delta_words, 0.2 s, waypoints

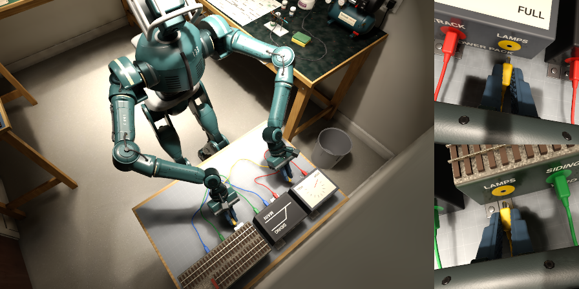R 34 1010 263, 37 78 -51, -82 1 -57, 12. L 273 1008 443, 38 77 -52, -81 0 -59, 12. Base. Camera 1057, -2 86 52, 100 3 0

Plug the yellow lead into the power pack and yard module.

R up 1 near 1 tipaway 0 close 12 L right 1 near 1 tipaway 0 close 12 B500500500
